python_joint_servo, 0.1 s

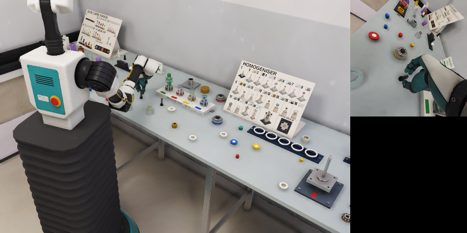R joints 38 -9 75 21 -88 -47, 588 -77 53, 0 0 -100, 57 82 0, 23, tips 16 28 124, 24 65 125, 7 66 125, -10 40 66, -21 39 60. Torso joints 391. Base. Camera -993 -837 1017, 79 27 -55, 34 -94 2
arm.servo_j([0.660, -0.152, 1.314, 0.365, -1.538, -0.829])
arm.gripper.move(0.023)
arm.move_thumb(0.016, 0.028, 0.124)
arm.move_index(0.024, 0.065, 0.125)
arm.move_middle(0.007, 0.066, 0.125)
arm.move_ring(-0.010, 0.040, 0.066)
arm.move_little(-0.021, 0.039, 0.060)
torso.move(0.391)
base.move(0.000, 0.000, 0.000)

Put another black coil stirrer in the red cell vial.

arm.servo_j([0.656, -0.152, 1.306, 0.365, -1.526, -0.833])
arm.gripper.move(0.017)
arm.move_thumb(0.016, 0.033, 0.123)
arm.move_index(0.024, 0.063, 0.125)
arm.move_middle(0.007, 0.063, 0.125)
arm.move_ring(-0.010, 0.041, 0.065)
arm.move_little(-0.021, 0.039, 0.058)
